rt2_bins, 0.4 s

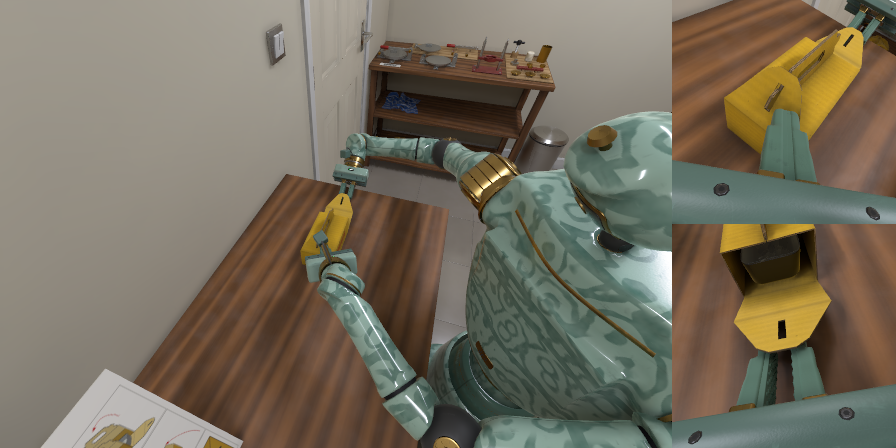R 333 -547 25, 46 73 -51, 85 -53 1, 14. L 449 -318 90, -3 -86 -50, -100 4 -1, 0. Base. Camera 539 160 712, -17 -66 -73, -97 25 -1

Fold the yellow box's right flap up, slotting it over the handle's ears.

0 133 135 150 128 128 128 223 128 128 128 128 128 128 255 128 128 128
